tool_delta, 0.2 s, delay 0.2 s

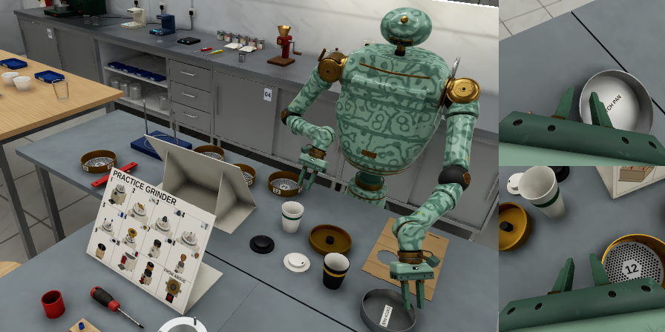R 268 859 1280, -33 85 -42, -79 1 62, 30. L 524 892 736, 7 79 -61, -99 0 -12, 30. Base. Camera 939, 3 52 85, 100 -5 0

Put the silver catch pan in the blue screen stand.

R483529481486500522500 L488500515500500500470 B500500500
